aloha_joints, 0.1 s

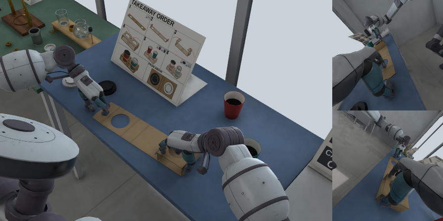R joints 105 58 -66 122 107 -59 -34, 588 -82 62, 1 18 -98, 0 98 18, 53, tips 21 8 153, 22 109 154, 9 54 93. L joints 80 73 -46 107 127 -69 -71, 613 312 9, 1 -28 -96, 1 96 -28, 29, tips 24 -24 133, 24 -92 135, 8 -55 93. Torso joints 269. Base. Camera 9 -501 1067, 54 42 -73, 62 -79 0
[1.395, 1.281, -0.795, 1.863, 2.224, -1.213, -1.238, 0.24, 0.024, -0.024, 0.133, 0.024, -0.092, 0.135, 0.008, -0.055, 0.093, 1.829, 1.011, -1.157, 2.128, 1.875, -1.028, -0.596, 0.45, 0.021, 0.008, 0.153, 0.022, 0.109, 0.154, 0.009, 0.054, 0.093, 0.269, 0.000, 0.000, 0.000]

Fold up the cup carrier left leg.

[1.387, 1.269, -0.797, 1.859, 2.231, -1.205, -1.246, 0.24, 0.023, -0.025, 0.133, 0.025, -0.092, 0.135, 0.008, -0.055, 0.093, 1.828, 1.002, -1.172, 2.122, 1.850, -1.035, -0.586, 0.44, 0.021, 0.007, 0.153, 0.022, 0.107, 0.155, 0.009, 0.054, 0.093, 0.268, 0.000, 0.000, 0.000]
